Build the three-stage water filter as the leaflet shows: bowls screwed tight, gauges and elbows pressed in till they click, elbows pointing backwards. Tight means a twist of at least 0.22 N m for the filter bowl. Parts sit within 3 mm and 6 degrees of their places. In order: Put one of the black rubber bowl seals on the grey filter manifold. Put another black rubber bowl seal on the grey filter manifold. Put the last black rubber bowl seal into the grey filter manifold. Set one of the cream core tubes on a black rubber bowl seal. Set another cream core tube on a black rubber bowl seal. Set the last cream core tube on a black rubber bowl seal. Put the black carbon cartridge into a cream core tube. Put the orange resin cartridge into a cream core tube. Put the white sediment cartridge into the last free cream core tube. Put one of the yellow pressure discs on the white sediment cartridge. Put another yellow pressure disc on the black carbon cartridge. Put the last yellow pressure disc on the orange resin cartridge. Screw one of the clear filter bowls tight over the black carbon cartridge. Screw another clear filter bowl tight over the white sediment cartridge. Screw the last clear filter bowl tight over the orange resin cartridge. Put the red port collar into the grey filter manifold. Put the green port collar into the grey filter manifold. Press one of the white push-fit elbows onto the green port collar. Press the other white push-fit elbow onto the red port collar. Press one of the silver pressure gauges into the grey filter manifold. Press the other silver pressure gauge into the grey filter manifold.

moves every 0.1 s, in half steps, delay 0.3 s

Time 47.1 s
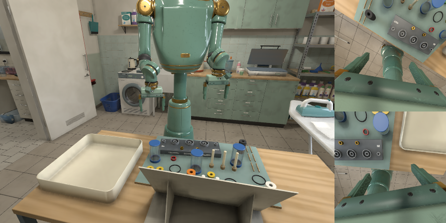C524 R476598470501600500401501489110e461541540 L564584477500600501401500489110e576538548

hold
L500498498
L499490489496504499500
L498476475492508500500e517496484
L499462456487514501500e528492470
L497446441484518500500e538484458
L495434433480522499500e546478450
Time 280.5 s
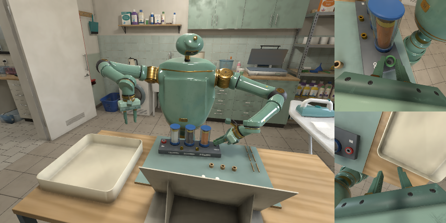C524 R448615466501600500411501454039e401546519 L567643456437567538552501586029e653581480

L498508502
hold
hold
L498506502
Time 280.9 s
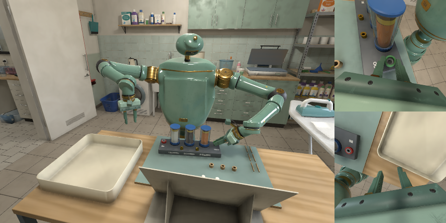C524 R448615466501600500411501454039e401546519 L567645456437567538552501585029e653581480

L498512502
L498510502
hold
L498502502500500500500
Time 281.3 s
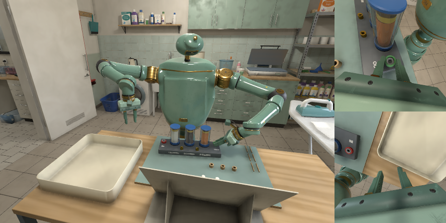C524 R448615466501600500411501454039e401546519 L567645456437567538552501585029e653582479

hold
L498500502
L498488502
L498474502
L500468502
L502470502
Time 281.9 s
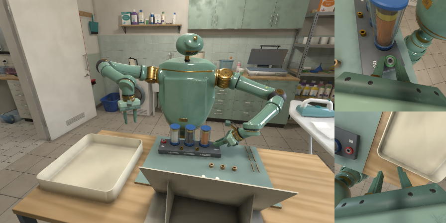C524 R448615466501600500411501454039e401546519 L567646456437567538552500585029e652582479

L502482500
hold
hold
hold
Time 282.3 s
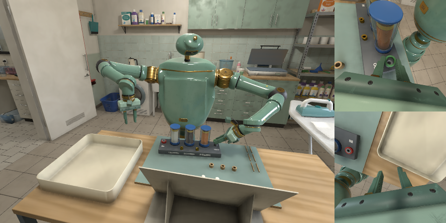C524 R448615466501600500411501454039e401546519 L567641456436567538552501586029e654580480

L500510502
L500522502
L500522500
L500514500
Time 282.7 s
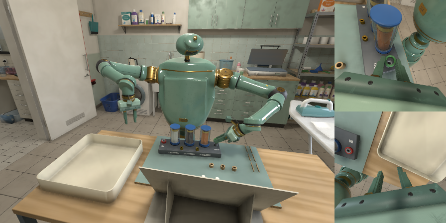C524 R448615466501600500411501454039e401546519 L567640456436567538552500585029e654580480

L500514502
L500516502
L500510502
hold
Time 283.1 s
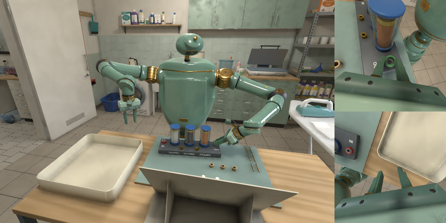C524 R448615466501600500411501454039e401546519 L567644456436567538552500585029e653582480

L500500502
hold
L500500502500500500521
hold
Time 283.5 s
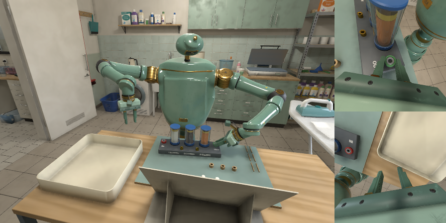C524 R448615466501600500411501454039e401546519 L567646456436567538552501586029e653582480

L500500502
hold
L500496498
L497474493498500498500
L494452480495498493500
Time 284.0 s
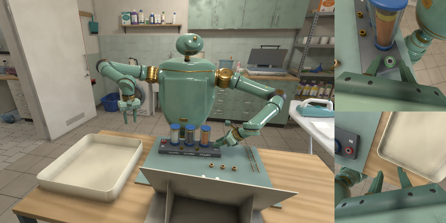C524 R448615466501600500411501454039e401546519 L567646457437567538552500585050e653583480

L487456448488492481500
L480472416483488467500e465480447
L474488396480486461500
L474500389479484458500
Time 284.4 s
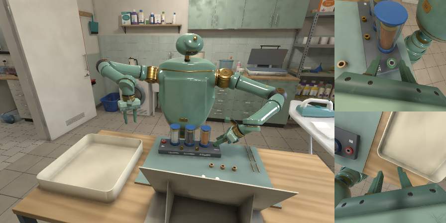C524 R448615466501600500411501454039e401546519 L566640453439571535551500586050e653581479

L474504389479484456500
L476504390480484454500
L476504390480484454500
L478504390482484455500
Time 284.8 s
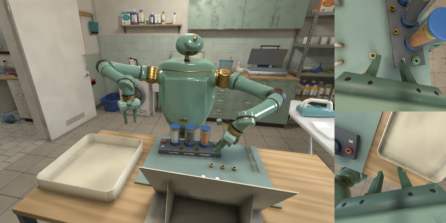C524 R448615466501600500411501454039e401547519 L561638431459589519541499591050e642578466

L478502390484484453500
L477500394484486453500
L481498414486488462500
L487498438490490471500
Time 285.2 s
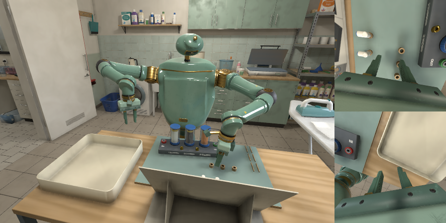C524 R448615466501600500411501454039e401546519 L556639410486599506532499595050e620574451

L495498466493494484500
L498500489
hold
hold
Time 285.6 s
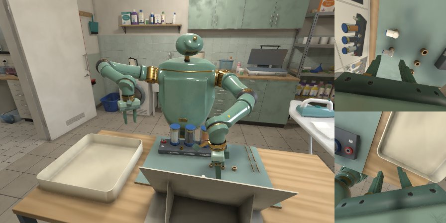C524 R448615466501600500411501454039e401546519 L552639390516599497522499598050e593572444

hold
hold
L502526500
L502550500e487522501
L500554502500498500500
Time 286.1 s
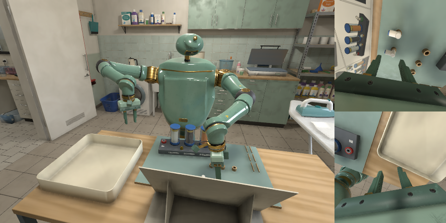C524 R448615466501600500411501454039e401547519 L552639389517599496522500598050e591572444

L500540500
L502522502500500500500
L502506502
hold
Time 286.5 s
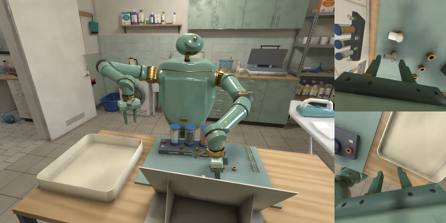C524 R448615466501600500411501454039e401546519 L552647389517599496521500598050e589576445

hold
L500498500500500500476
hold
hold
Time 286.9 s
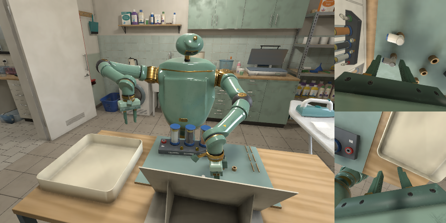C524 R448615466501600500411501454039e401546519 L552650389517599497521500598050e588577445

hold
L500486502
L501458504500502500500
L503428513500516500500
L507412530500538500500
